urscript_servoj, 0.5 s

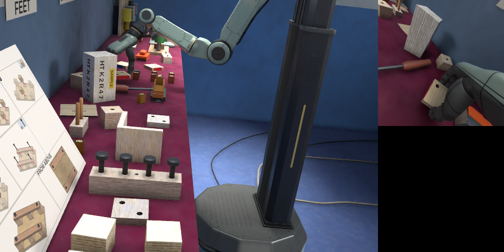R joints 14 16 96 25 -85 -41, 640 -39 47, 0 0 -100, 86 52 0, 68, tips 20 12 149, 27 99 150, 5 99 150, -16 98 146. Torso joints 646. Base. Camera 429 1662 478, -6 -93 -35, -99 2 11
servoj([0.2506, 0.2832, 1.6840, 0.4434, -1.4877, -0.7220])
rq_move(105)
set_thumb([0.020, 0.012, 0.149])
set_index([0.027, 0.099, 0.150])
set_middle([0.005, 0.099, 0.150])
set_ring([-0.016, 0.098, 0.146])
set_torso([0.646])
set_base([0.000, 0.000, 0.0000])

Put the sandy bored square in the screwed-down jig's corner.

servoj([0.2510, 0.3638, 1.8279, 0.4459, -1.6931, -0.6249])
rq_move(138)
set_thumb([0.020, 0.033, 0.147])
set_index([0.027, 0.087, 0.149])
set_middle([0.005, 0.092, 0.149])
set_ring([-0.016, 0.095, 0.146])
